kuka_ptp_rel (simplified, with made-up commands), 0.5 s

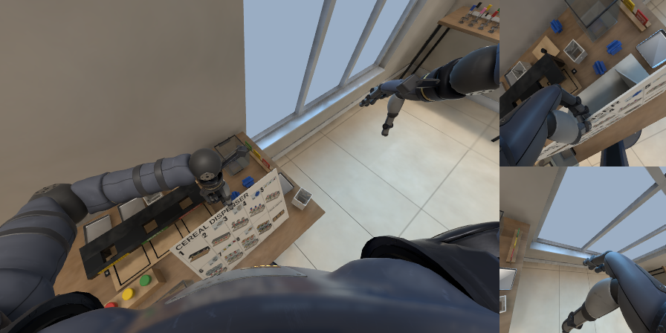R joints -14 146 -26 120 54 2 84, 454 -428 1219, 0 0 -100, 100 0 0, 96, tips 15 -12 123, 21 106 124, 4 106 125, -13 107 122, -28 104 102. L joints 53 27 -82 116 57 -95 114, 334 22 1018, -54 -30 -79, -69 -38 61, 0, tips 16 -40 123, 24 -52 124, 8 -52 124, -9 -41 58, -20 -38 54. Torso joints 898. Base. Camera 119 -11 1594, 52 -8 -85, -16 -99 0

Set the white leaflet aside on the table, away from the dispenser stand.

R: PTP_REL {A1 -0.13, A2 -0.02, A3 0.11, A4 -0.07, A5 0.04, A6 -0.04, A7 0.00}
L: PTP_REL {A1 13.38, A2 -0.14, A3 2.98, A4 6.30, A5 15.68, A6 -5.44, A7 6.89}
